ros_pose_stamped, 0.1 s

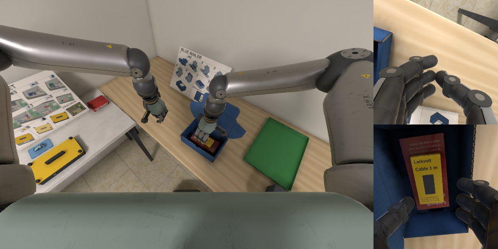R 449 -96 119, 1 4 -100, -78 63 2, 57, tips 0 -39 145, 23 37 146, 0 36 146, -23 35 146. L 511 143 197, 16 1 -99, 36 93 7, 0, tips 0 8 145, 23 -7 147, 0 -7 147, -23 -6 147. Base. Head 0 56. Camera 126 1 698, 56 0 -83, 0 -100 0
right_pose: {position: {x: 0.4490, y: -0.0963, z: 0.1194}, orientation: {x: -0.429, y: 0.903, z: 0.016, w: 0.012}}
right_gripper: {position: 0.0572}
right_thumb: {thumb_x: 0.0000, thumb_y: -0.0388, thumb_z: 0.1448}
right_index: {index_x: 0.0230, index_y: 0.0367, index_z: 0.1463}
right_middle: {middle_x: 0.0000, middle_y: 0.0361, middle_z: 0.1463}
right_ring: {ring_x: -0.0230, ring_y: 0.0353, ring_z: 0.1463}
left_pose: {position: {x: 0.5108, y: 0.1430, z: 0.1971}, orientation: {x: 0.187, y: 0.979, z: 0.019, w: 0.080}}
left_gripper: {position: 0.0000}
left_thumb: {thumb_x: 0.0000, thumb_y: 0.0081, thumb_z: 0.1455}
left_index: {index_x: 0.0230, index_y: -0.0070, index_z: 0.1468}
left_middle: {middle_x: 0.0000, middle_y: -0.0072, middle_z: 0.1474}
left_ring: {ring_x: -0.0230, ring_y: -0.0059, ring_z: 0.1470}
base: {forward: 0.0000, left: 0.0000, turn_left: 0.000}
head: {pan: -0.002, tilt: 0.977}

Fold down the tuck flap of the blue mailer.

right_pose: {position: {x: 0.4461, y: -0.0958, z: 0.1257}, orientation: {x: -0.376, y: 0.924, z: 0.070, w: 0.028}}
right_gripper: {position: 0.0594}
right_thumb: {thumb_x: 0.0000, thumb_y: -0.0399, thumb_z: 0.1448}
right_index: {index_x: 0.0230, index_y: 0.0374, index_z: 0.1463}
right_middle: {middle_x: 0.0000, middle_y: 0.0379, middle_z: 0.1463}
right_ring: {ring_x: -0.0230, ring_y: 0.0379, ring_z: 0.1464}
left_pose: {position: {x: 0.5170, y: 0.1335, z: 0.2072}, orientation: {x: 0.238, y: 0.968, z: 0.023, w: 0.079}}
left_thumb: {thumb_x: 0.0000, thumb_y: -0.0049, thumb_z: 0.1395}
left_index: {index_x: 0.0230, index_y: 0.0000, index_z: 0.1438}
left_middle: {middle_x: 0.0000, middle_y: 0.0008, middle_z: 0.1444}
left_ring: {ring_x: -0.0230, ring_y: 0.0011, ring_z: 0.1440}
base: {forward: 0.0000, left: 0.0001, turn_left: 0.000}
